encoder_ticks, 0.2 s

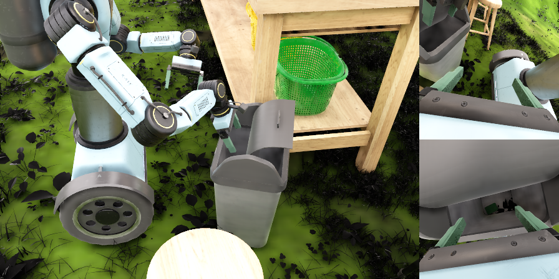R joints 39 34 -69 94 -153 72 80, 476 -184 447, 39 -5 -92, -33 -94 -9, 110. L joints 6 14 -16 97 72 -94 111, 318 59 500, -24 -80 -55, -97 16 19, 110. Torso joints 12. Camera 222 -1238 1360, 12 75 -65, 99 -15 1
2491,2438,1267,3114,308,2868,2955,110,2116,2206,1863,3147,2866,981,3305,110,12

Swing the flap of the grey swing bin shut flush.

2516,2450,1276,3182,312,2950,2966,110,2116,2206,1863,3147,2866,981,3305,110,12
